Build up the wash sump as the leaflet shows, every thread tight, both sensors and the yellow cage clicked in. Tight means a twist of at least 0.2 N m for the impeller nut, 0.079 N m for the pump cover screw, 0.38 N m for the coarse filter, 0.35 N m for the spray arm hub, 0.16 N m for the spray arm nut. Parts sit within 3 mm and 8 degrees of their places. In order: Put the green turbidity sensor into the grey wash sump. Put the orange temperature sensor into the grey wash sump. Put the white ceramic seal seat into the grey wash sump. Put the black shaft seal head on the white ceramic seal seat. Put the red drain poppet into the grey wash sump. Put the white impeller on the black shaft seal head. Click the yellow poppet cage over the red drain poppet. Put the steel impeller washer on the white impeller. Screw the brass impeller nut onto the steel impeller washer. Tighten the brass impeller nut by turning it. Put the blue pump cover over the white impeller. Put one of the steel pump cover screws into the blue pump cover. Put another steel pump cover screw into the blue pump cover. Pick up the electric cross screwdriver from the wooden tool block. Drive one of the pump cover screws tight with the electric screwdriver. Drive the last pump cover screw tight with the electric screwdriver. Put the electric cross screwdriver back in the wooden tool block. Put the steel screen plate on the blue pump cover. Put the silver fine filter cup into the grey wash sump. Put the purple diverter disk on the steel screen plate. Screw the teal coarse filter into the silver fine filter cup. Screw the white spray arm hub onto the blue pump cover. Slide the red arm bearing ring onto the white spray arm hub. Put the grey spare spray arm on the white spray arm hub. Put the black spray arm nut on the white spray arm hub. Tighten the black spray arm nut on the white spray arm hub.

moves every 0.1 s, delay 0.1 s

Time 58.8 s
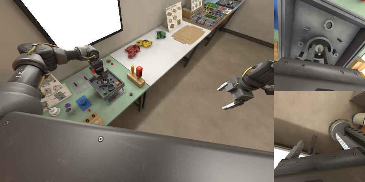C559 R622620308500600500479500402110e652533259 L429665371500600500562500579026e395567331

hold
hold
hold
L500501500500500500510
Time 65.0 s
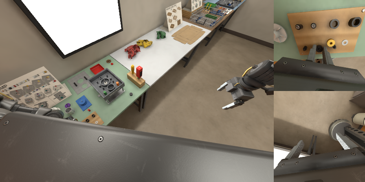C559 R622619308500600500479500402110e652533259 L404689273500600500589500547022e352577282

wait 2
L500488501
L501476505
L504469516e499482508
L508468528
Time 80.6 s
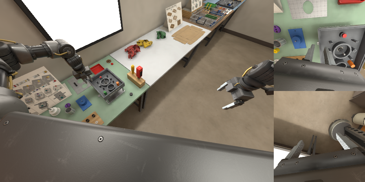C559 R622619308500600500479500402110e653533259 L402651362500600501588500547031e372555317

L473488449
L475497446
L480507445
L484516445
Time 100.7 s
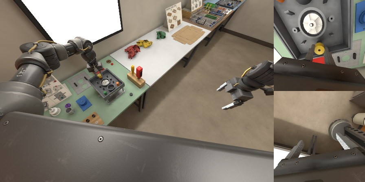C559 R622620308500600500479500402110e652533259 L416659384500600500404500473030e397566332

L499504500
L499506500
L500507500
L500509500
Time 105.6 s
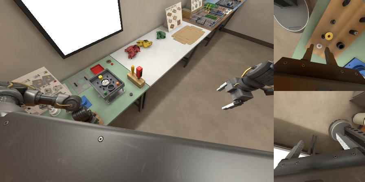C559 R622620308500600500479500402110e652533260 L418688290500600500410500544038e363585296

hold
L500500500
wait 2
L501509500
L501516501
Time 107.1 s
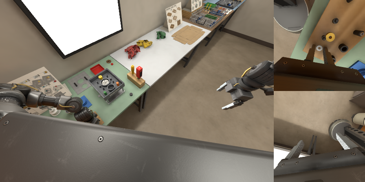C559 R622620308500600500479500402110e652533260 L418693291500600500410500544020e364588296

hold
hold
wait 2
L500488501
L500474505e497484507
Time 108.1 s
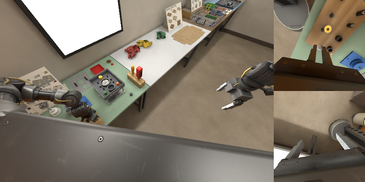C559 R622620308500600500479500402110e653534260 L419682295500600500410500544018e363580300

L505456540
L506458540
L506463544
L506470548e512472521
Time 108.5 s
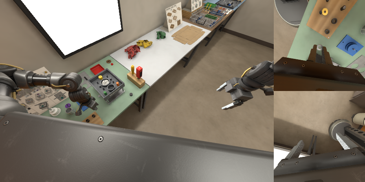C559 R622620308500600500479500402110e652534259 L421663312500600500410500544018e365570307

L508479553e516475523
L508487557e519480523
L508492558
L508493558
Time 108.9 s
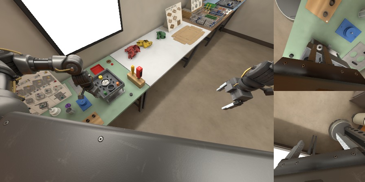C559 R622621308500600500479500402110e652534260 L424653333500600500410500544018e371560316

L508494557
L508495556
L508495555
L507497550
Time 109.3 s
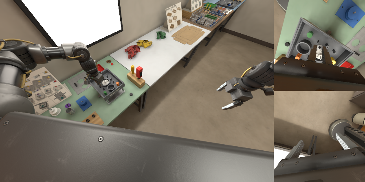C559 R622620308500600500479500402110e652534260 L427651357500600499410500544018e382558325

L504506534
L501516515e513506506
L500516503
L499509500
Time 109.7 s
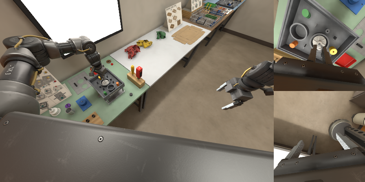C559 R621621308500600500479500402110e652534259 L429653371500600499410500544018e392560330

hold
hold
hold
hold
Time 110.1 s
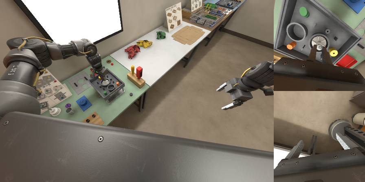C559 R622621308500600500479500402110e652534260 L429656372500600500410500544018e393561331

hold
hold
hold
L501500500499500500500
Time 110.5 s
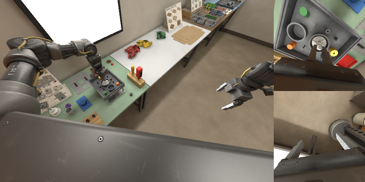C559 R622621308500600500479500402110e652534260 L429656371500600500410500544018e393561331

L502499501498500501500
L502499501498500501500
hold
hold
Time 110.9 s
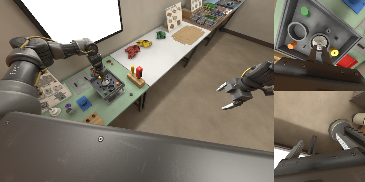C559 R622621308500600500479500402110e652534260 L430655372499600498410500544018e394561332

hold
hold
L500502500499500500500
L500504501
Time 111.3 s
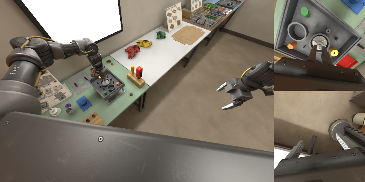C559 R622621308500600500479500402110e652534260 L430655372499600498410500544018e395561332

L500506500499500501500
L500507500
L500510500
L499512500
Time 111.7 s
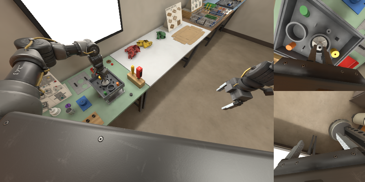C559 R622621308500600500479500402110e652534260 L430658372498600496410500544018e396562332

L499511500
hold
hold
hold
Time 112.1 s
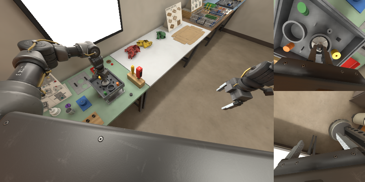C559 R622621308500600500479500402110e652534259 L430661372498600497410500544018e397564332

hold
L499499498500500500516
hold
hold
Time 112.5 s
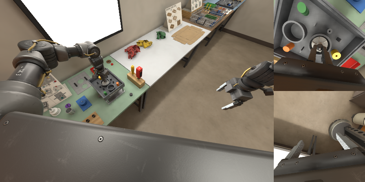C559 R622621308500600500479500402110e652534259 L429661372498600497410500544018e397564332

hold
hold
hold
hold
hold
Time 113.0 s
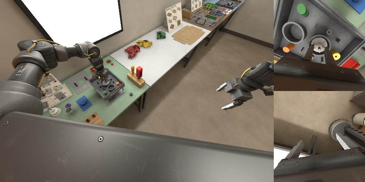C559 R622621308500600500479500402110e652534260 L429661372498600497410500544034e397564332

L500498500
L500495500
L500490500
L500486500
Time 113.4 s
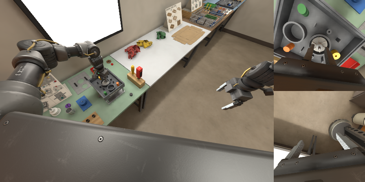C559 R622621308500600500479500402110e652534260 L429660372498600497410500544034e397564332

L498484491500503500500
L494484475500508500500
L490486460500512500500
L488487451500515499500e463488479
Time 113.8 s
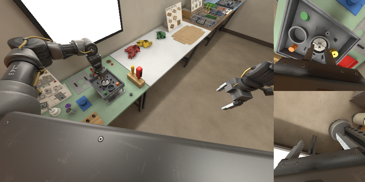C559 R621621308500600500479500402110e652534259 L428654367498600497413500549034e391560330

L487489447500516499500
L487493445500517499500
L487500445500517500500
L487510447500517500500
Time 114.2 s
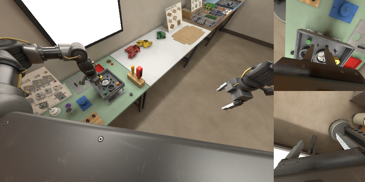C559 R622620308500600500479500402110e652533260 L424649347498600498425500567034e377556321

L487518448500517500500
L488524450500517499500e482513479
L489527451499517499500
L488528452499517499500
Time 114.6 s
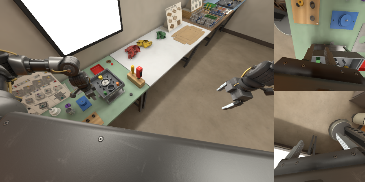C559 R622620308500600500479500402110e652534260 L418656326498600500444499583034e367560312

L488527452500517499500
L488527452500516499500
L489527451500516499500
L489528451500517499500
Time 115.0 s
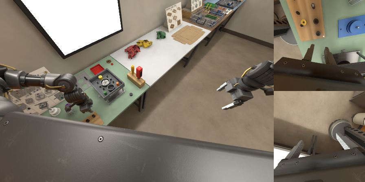C559 R622620308500600500479500402110e652533259 L414667306499600499465500594034e360567302

L489527454501516500500e487513475
L490526457501515500500
L492524467500512499500
L496524482500507499500
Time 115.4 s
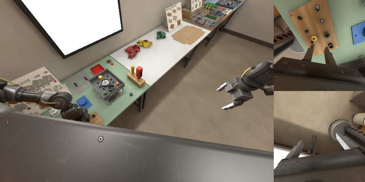C559 R622620308500600500479500402110e652533260 L409678287499600500487500599034e356574292

L498519495
L500511500
L501504501
hold
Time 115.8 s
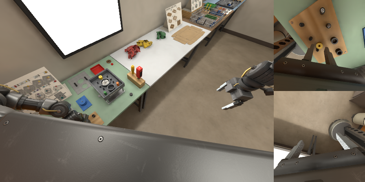C559 R622620308500600500479500402110e652534260 L408686283500600500493500600034e355578289

hold
hold
hold
hold
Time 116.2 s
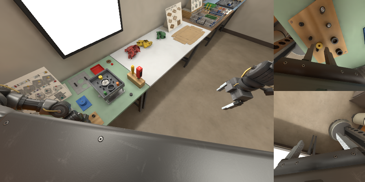C559 R622620308500600500479500402110e652534260 L408686283500600500493500600034e355578289

L500507500
L500514499
L500516499
L500513500
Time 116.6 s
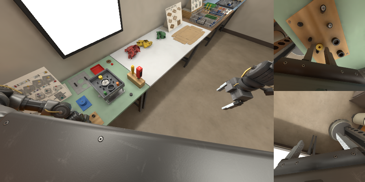C559 R622620308500600500479500402110e652533260 L408689282500600500493500600034e356580289

L500508500500501500500
hold
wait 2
L500499500500500500465
hold
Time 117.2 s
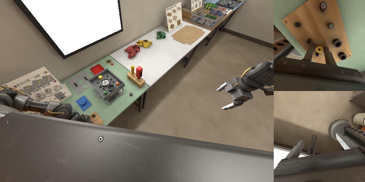C559 R622620308500600500479500402110e652533259 L408693283500600500494500600034e357582289

L500500500
hold
hold
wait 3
L501488504500497500500
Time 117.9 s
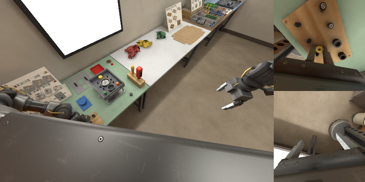C559 R622620308500600500479500402110e652534260 L408693283500600500494500600024e357582289

L502475509500494500500
L505465521500490500500
L507463530499486500500e503478519
L508460536499483500500
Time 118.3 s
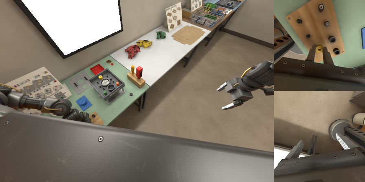C559 R622620308500600500479500402110e652534260 L409686285500600500488500599023e356577290

L509459538499482501500
L509459538500482501500
L509460539500482501500
L509464541500483500500
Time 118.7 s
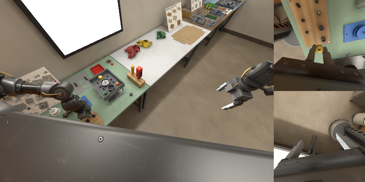C559 R622621308500600500479500402110e652533259 L413668301501600500463500593023e358568298

L511469545500483500500
L512477549500482501500
L513485553500482501500e520488527
L513491554500483500500e522490526
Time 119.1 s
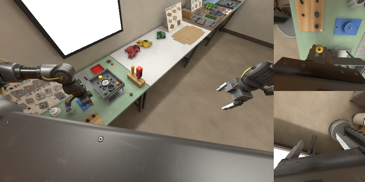C559 R622620308500600500479500402110e652534260 L416656317501600500444500583023e363561307

L513493555500483500500
L513495554500483500500
L513495554501482500500
L512495554501482500500
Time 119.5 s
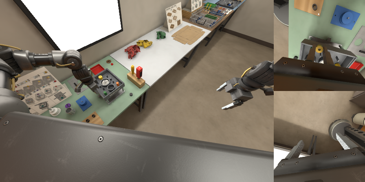C559 R622620308500600500479500402110e652534260 L422652341500600499423500564023e373558317

L513495555501483500500
L512496552500484500500e534496524
L511498546501485500500
L507506530501490500500
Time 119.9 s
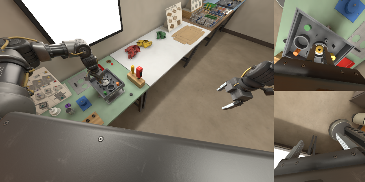C559 R622620308500600500479500402110e652533259 L427650363500600499410501543023e386557327

L504514513501496500500
L500515503
L498509500
L499503500
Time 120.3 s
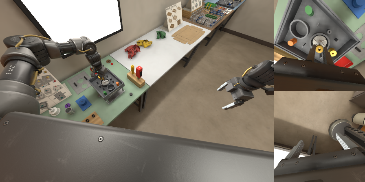C559 R622620308500600500479500402110e652533259 L429653371500600500406500535023e392559331

hold
L501500499
hold
hold
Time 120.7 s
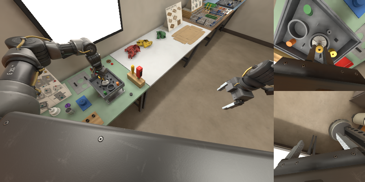C559 R622620308500600500479500402110e652533259 L429654372500600500406500535023e392560331

hold
hold
hold
L500502500
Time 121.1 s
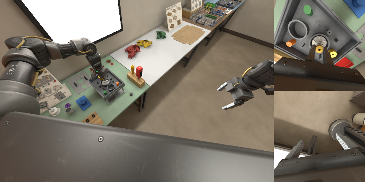C559 R622620308500600500479500402110e652533259 L429654371500600500406500535023e392560331

L500504500
L500505500
L500506499
L500508499
